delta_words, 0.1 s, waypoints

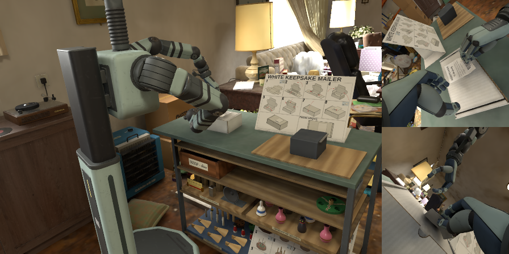R 89 464 1445, 47 66 59, 41 -75 52, 0, tips 12 36 104, 17 44 105, 4 45 105, -10 40 101. L 72 410 1553, -26 97 2, -91 -25 32, 41, tips 13 -13 104, 18 -66 105, 4 -66 105, -10 -67 102. Base. Camera 1283, -3 35 94, 100 9 0

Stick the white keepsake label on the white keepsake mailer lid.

R down 6 near 1 tipleft 1t500512495i500491496m500495498r500500500 L down 1 tipaway 0 close 1t500500500i500500500m500500500r500500500 B500501500
